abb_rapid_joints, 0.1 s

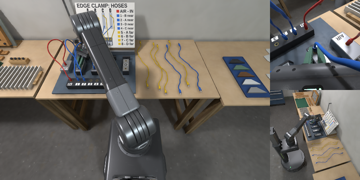R joints -30 72 38 43 100 -125, 542 392 895, -68 38 -62, 49 87 0, 12. Torso joints 483. Base. Head 0 55. Camera -96 2 1514, 57 0 -82, 0 -100 0
MoveAbsJ [-29.7,71.8,37.6,42.8,99.7,-124.7], vmax, fine, tool0;
g_MoveTo 12.3;
Set_torso [483.2];
Set_base [0.0,0.0,0.0];
Set_head [-0.1,55.0];

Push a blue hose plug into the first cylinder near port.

MoveAbsJ [-29.7,72.5,37.6,42.6,99.1,-125.0], vmax, fine, tool0;
g_MoveTo 0.0;
Set_base [0.0,0.1,0.0];
